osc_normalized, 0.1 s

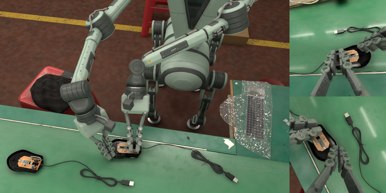R 796 -231 27, 25 33 -91, 79 -61 0, 2. L 765 -154 44, 70 9 -71, 13 -99 0, 8. Camera 1102 -76 756, -60 -9 -80, -16 99 1

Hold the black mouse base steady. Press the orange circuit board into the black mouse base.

[0.000, 0.000, 0.000, 0.000, 0.000, 0.000, 0.99, -0.004, -0.004, -0.018, 0.000, 0.000, 0.007, 1.00]
